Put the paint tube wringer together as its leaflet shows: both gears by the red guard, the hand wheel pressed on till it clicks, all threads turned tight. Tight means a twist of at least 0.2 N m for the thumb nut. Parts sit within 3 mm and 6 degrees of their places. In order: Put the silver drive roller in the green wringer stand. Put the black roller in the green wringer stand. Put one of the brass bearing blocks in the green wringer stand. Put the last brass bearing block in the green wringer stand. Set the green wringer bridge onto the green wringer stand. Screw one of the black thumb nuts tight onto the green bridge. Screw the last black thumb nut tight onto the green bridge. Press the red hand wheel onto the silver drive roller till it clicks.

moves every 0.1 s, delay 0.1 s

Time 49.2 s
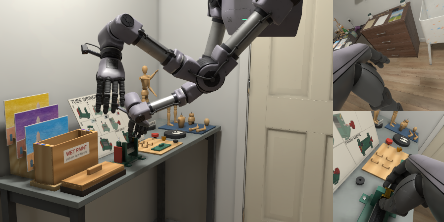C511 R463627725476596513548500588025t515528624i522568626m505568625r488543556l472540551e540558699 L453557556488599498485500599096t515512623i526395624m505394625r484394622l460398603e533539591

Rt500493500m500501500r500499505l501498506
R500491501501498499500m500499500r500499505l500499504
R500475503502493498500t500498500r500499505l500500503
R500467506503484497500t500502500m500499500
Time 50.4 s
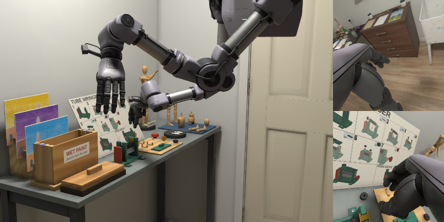C511 R463611734483598512463482591030t515524624i522570626m505569625r489541565l473537559e561558714 L454557556488599498485500599096t515512623i526395624m505394625r484394622l460398603e533539591

hold
R500501501
B499499495
B497495482
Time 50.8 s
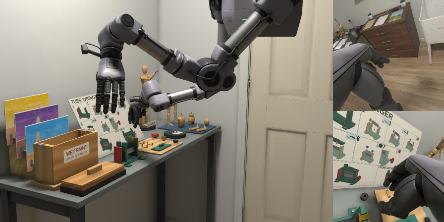C511 R463612734483598512462482590030t515524624i522570626m505569625r489541565l473537559e562557715 L453557556488599498485500599096t515512623i526395624m505394625r484394622l460398603e533539591

B493490463
B490486447
B488485438
B488485438
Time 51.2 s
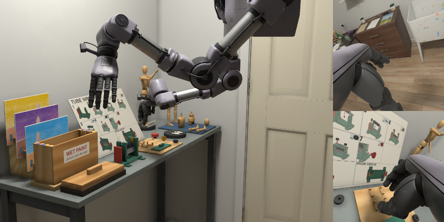C511 R476612752484598514472482594030t515524624i522570626m505569625r489541565l473537559e570557721 L446557577488599500497500600096t515512623i526395624m505394625r484394622l460398603e530539600

B489486444
B492489458
B496494476
R499500498
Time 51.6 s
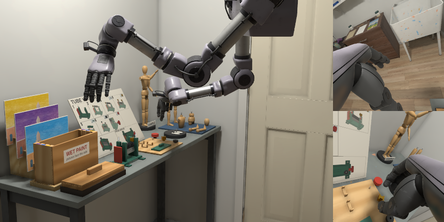C511 R496611773486598516486482597030t515524624i522570626m505569625r489541565l473537559e585557729 L440557604489599501511500599096t515512623i526395624m505394625r484394622l460398603e526539616

hold
hold
hold
hold
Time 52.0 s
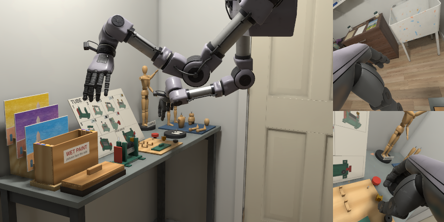C511 R496611773486598516487482597030t515524624i522570626m505569625r489541565l473537559e586557729 L440557604488599501511500599096t515512623i526395624m505394625r484394622l460398603e526539616

hold
R502506505502485496500
R503512510504470493500
R506516514506463491500
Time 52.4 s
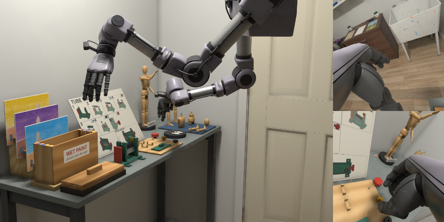C511 R496613774488598516473481594030t515524624i522570626m505569625r489541565l473537559e588557730 L439557604488599501511500599096t515512623i526395624m505394625r484394622l460398603e526539616

R504515513506462491500
R504515512505462491500
R504515512505462491500
R505515512505462491500
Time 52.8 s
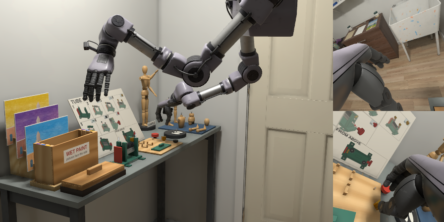C511 R498620779492598519426481565030t515524624i522570626m505569625r489541565l473537559e596552742 L440557604488599501512500599096t515512623i526395624m505394625r484394622l460398603e526539616

R504515512505462491500
R504513512504465492500
R504512511504467493500
R504512511504468493500
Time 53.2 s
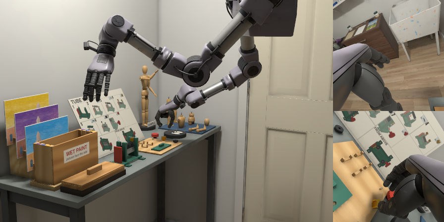C511 R500626784494597522402490517030t515524624i522570626m505569625r489541565l473537559e598547752 L440557604488599501512500599096t515512623i526395624m505394625r484394622l460398603e526539616

R504512511504470492500
R503510508504473493500
R501506504502484496500
R500502501500493498500
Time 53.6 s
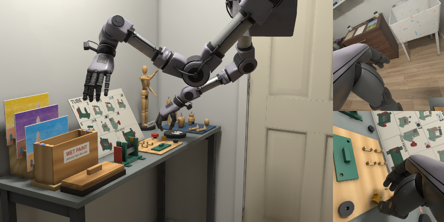C511 R501630788493597525403499477030t515524624i522570626m505569625r489541565l473537559e594543760 L440557604488599501511500599096t515512623i526395624m505394625r484394622l460398603e526539617

hold
R500500500
R501500500500500500500
hold
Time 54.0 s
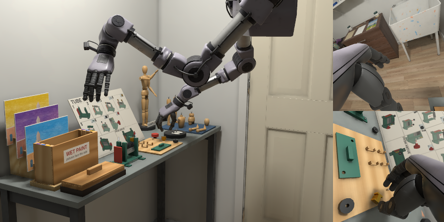C511 R501631788494597525403500474030t515524624i522570626m505569625r489541565l473537559e593542761 L440557604488599501512500599096t515512623i526395624m505394625r484394622l460398603e526539617

R500500500
R498504501
R494517504
R491527507
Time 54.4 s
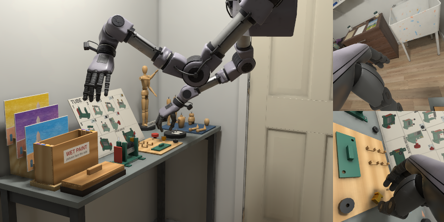C511 R501632789494597525403500474030t515524624i522570626m505569625r489541565l473537559e592542761 L440557604488599501511500599096t515512623i526395624m505394625r484394622l460398603e526539617

R492528507
R496521506
R499512503
hold
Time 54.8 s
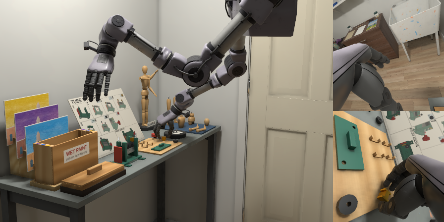C511 R498642791493597524403500474030t515524624i522570626m505569625r489541565l473537559e582547757 L440557604488599501511500599096t515512623i526395624m505394625r484394622l460398603e526539617

hold
hold
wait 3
R500500499
hold
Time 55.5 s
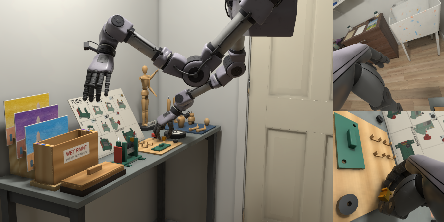C511 R498643792494597525403500474030t515524624i522570626m505569625r489541565l473537559e581547756 L440557604488599501512500599096t515512623i526395624m505394625r484394622l460398603e526539617

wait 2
Rt500502500i500497500m500497500
Rt500504500i499494500m500495500
Rt500504500i499494500m500495500
Rt500504500i499494500m500495500
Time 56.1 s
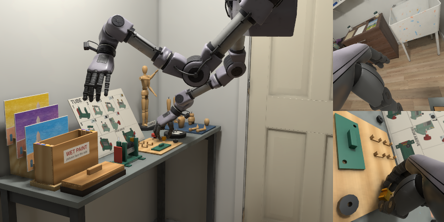C511 R498643791494597525403500474026t515526624i522567626m505567625r489541565l473537559e581547756 L440557604488599501511500599096t515512623i526395624m505394625r484394622l460398603e526539616

Rt500504500i499494500m500495500
Rt500504500i499493500m500495500
Rt500501500i500497499m500499500
Rt501507498i500496498m500498498
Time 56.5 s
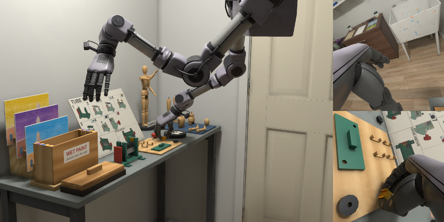C511 R498642791493597525403500474018t515528625i522561626m505561626r489541565l473537559e581547756 L440557604488599501511500599096t515512623i526395624m505394625r484394622l460398603e526539616

Rt501513496i500494497m500496497r500500497l500500498
Rt502516495i499492497m500494497
R498496497t501514496r500500497l500500497
R494486489500497500500t501514496i499491497r500500497
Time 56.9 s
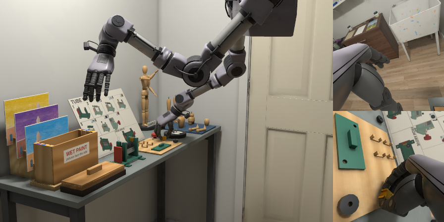C511 R498643791494597525403500474016t515530624i522561626m505561625r489541563l473538558e581547756 L440557604488599501512500599096t515512623i526395624m505394625r484394622l460398603e526539617

R488478477500494500500l500500498
R482476464500490500500r500500497l500500498
R476476452500488500500
R474477447500486500500t502514496r500501497l500501498
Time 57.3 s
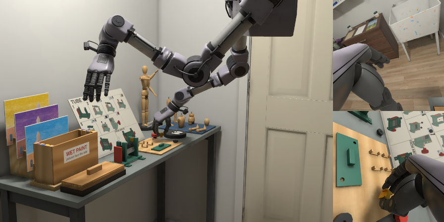C511 R494635783492597524406500466016t515530624i522561625m505561625r489541560l473538555e585547756 L440557604488599501512500599096t515512623i526395624m505394625r484394622l460398603e526539617

R473476447500486500500
R474477449499486500500
R473477448499486500500r500501499l500501498
R474477448499486500500
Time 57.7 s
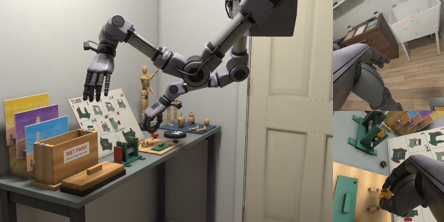C511 R482625761487597522414500449016t515530624i522561625m505561625r488542557l473538553e583551748 L440557604488599501511500599096t515512623i526395624m505394625r484394622l460398603e526539617

R474477448499486500500
R474477449500486500500
R473479447500486500500
R473484447499486500500
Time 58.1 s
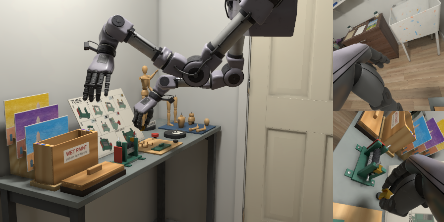C511 R471616739483597519427500432016t515530624i522561625m505561625r488542556l472539551e574556735 L440557604488599501511500599096t515512623i526395624m505394625r484394622l460398603e526539617

R472490445499485500500
R471497445500485500500
R473505448500486500500
R479512458500489500500
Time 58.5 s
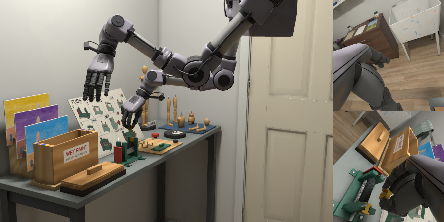C511 R460611716479597515442500418016t515530624i522561625m505561625r488542556l472539551e561558719 L440557604488599501511500599096t515512623i526395624m505394625r484394622l460398603e526539617

R487515472500493500500
R494511486499496500500
hold
R499500501500500500500
